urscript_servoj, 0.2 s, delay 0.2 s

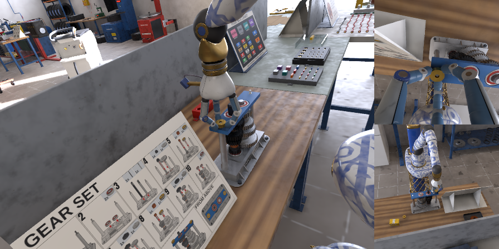R joints -31 27 -25 103 14 52 113, 504 91 207, 0 0 -100, -39 -92 0, 22, tips 0 -19 145, 19 8 145, -15 12 145. Torso joints 585. Base. Camera 231 541 555, 56 -63 -54, -81 -57 -17
servoj([-0.5464, 0.4783, -0.4384, 1.8040, 0.2446, 0.9132, 1.9671])
rq_move(215)
set_thumb([0.000, -0.019, 0.145])
set_index([0.019, 0.008, 0.145])
set_middle([-0.015, 0.012, 0.145])
set_torso([0.585])
set_base([0.000, 0.000, 0.0000])

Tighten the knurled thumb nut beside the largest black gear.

servoj([-0.6172, 0.4895, -0.5292, 1.8064, 0.2923, 0.9194, 2.3219])
rq_move(241)
set_thumb([-0.001, 0.010, 0.127])
set_index([-0.018, -0.008, 0.117])
set_middle([0.016, -0.013, 0.118])
set_base([0.000, 0.000, -0.0003])
